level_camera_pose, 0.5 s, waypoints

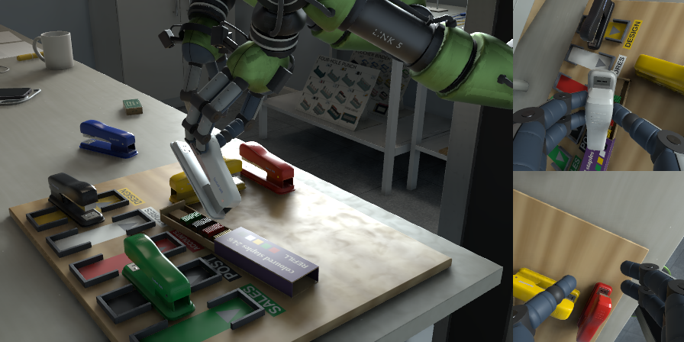R -82 304 935, 0 100 0, 41 0 91, 47, tips 0 -33 145, 12 32 147, -12 31 147. L -64 272 723, -58 80 -12, 48 46 75, 20, tips 0 19 145, 12 -18 147, -12 -18 146. Camera 1160, 0 40 92, 100 1 0
R479576484500600500541500591047t500500500i500500500m500500500 L484568431442580488548546575020t500500500i500500500m500500500

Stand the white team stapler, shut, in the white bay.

Rm500501500 L471571431430569481570571503005t500480491i500519493m500516493
